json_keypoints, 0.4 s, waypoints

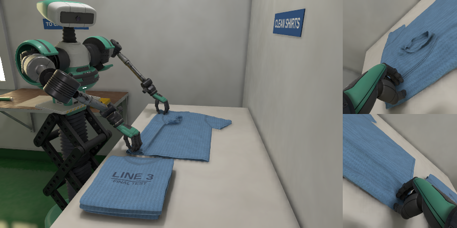R 368 -24 17, 3 1 -100, 98 20 3, 15, tips 16 31 124, 21 61 125, 4 62 125, -12 56 122, -28 57 109. L 266 519 18, 1 -1 -100, -98 -18 -1, 20, tips 15 -30 125, 21 -64 125, 4 -65 126, -13 -65 122, -28 -68 109. Base. Camera 995 -1013 589, -37 87 -32, 92 39 0
{"right": {"points": [365.1, -25.7, 137.0, 351.0, -27.9, 16.5, 385.3, -21.0, 17.5], "thumb": [15.5, 31.3, 123.6], "index": [20.6, 60.7, 125.1], "middle": [4.1, 62.0, 124.7], "ring": [-12.4, 55.8, 121.9], "little": [-28.1, 57.5, 109.5]}, "left": {"points": [264.6, 519.9, 138.4, 246.7, 515.6, 18.2, 285.8, 522.9, 18.7], "thumb": [14.6, -29.9, 124.6], "index": [21.0, -64.3, 125.1], "middle": [3.9, -65.1, 125.6], "ring": [-12.5, -65.0, 122.0], "little": [-28.0, -67.7, 109.0]}, "base": [0.0, 0.0, 0.000]}

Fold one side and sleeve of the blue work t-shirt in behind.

{"right": {"points": [347.7, -25.0, 134.7, 333.0, -28.0, 14.3, 367.1, -20.4, 15.0], "thumb": [15.4, 31.2, 123.6], "index": [20.6, 60.3, 125.0], "middle": [4.1, 61.4, 124.1], "ring": [-12.4, 56.3, 121.9], "little": [-27.9, 58.3, 109.5]}, "left": {"points": [235.9, 518.8, 136.0, 215.8, 514.1, 15.9, 257.6, 521.2, 16.1], "thumb": [14.5, -27.1, 125.4], "index": [20.9, -64.3, 124.9], "middle": [3.9, -65.0, 125.7], "ring": [-12.5, -65.6, 122.0], "little": [-27.9, -68.0, 109.0]}, "base": [0.0, -0.1, 0.000]}
